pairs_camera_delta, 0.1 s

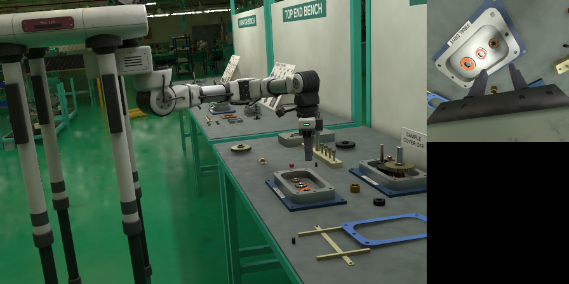R 296 38 1376, 9 97 23, 25 -24 94, 47. Base. Camera 1309, -9 -97 -23

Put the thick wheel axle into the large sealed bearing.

position x=+14 y=-23 z=+45 rotation rx=-0.2 ry=-3.4 rz=-0.5 grip=-2 | base forward=+0 left=+0 turn_left=+0.0
